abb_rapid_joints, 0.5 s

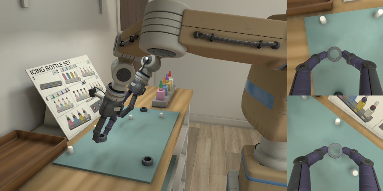R joints 102 6 -120 73 -37 -1 -146, 570 -37 76, 43 34 -84, 62 -78 1, 30, tips 0 -24 146, 0 23 147. L joints 102 14 -112 75 -62 -2 -123, 552 172 76, 35 -3 -94, -8 -100 0, 31, tips 0 23 146, 0 -25 147. Torso joints 457. Base. Camera 225 768 425, 28 -91 -30, -95 -30 0
T_ROB_R: MoveAbsJ [101.6,6.1,-119.8,72.7,-36.6,-0.8,-146.3], vmax, fine, tool0;
T_ROB_R: g_MoveTo 29.9;
T_ROB_R: Set_thumb [0.0,-23.5,146.0];
T_ROB_R: Set_index [0.0,23.0,146.9];
T_ROB_L: MoveAbsJ [102.5,14.1,-112.2,74.7,-62.3,-2.4,-122.8], vmax, fine, tool0;
T_ROB_L: g_MoveTo 30.9;
T_ROB_L: Set_thumb [0.0,22.7,146.1];
T_ROB_L: Set_index [0.0,-24.9,146.9];
Set_torso [457.3];
Set_base [0.0,0.0,0.0];

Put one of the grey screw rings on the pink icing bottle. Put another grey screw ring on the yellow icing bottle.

T_ROB_R: MoveAbsJ [115.0,17.6,-113.0,103.7,-50.4,-9.4,-125.5], vmax, fine, tool0;
T_ROB_R: g_MoveTo 14.3;
T_ROB_R: Set_thumb [0.0,-16.5,144.1];
T_ROB_R: Set_index [0.0,11.8,143.7];
T_ROB_L: MoveAbsJ [112.3,16.2,-105.4,92.4,-67.3,3.0,-125.3], vmax, fine, tool0;
T_ROB_L: g_MoveTo 15.7;
T_ROB_L: Set_thumb [0.0,15.6,144.2];
T_ROB_L: Set_index [0.0,-12.6,143.8];
Set_base [0.0,0.1,0.0];
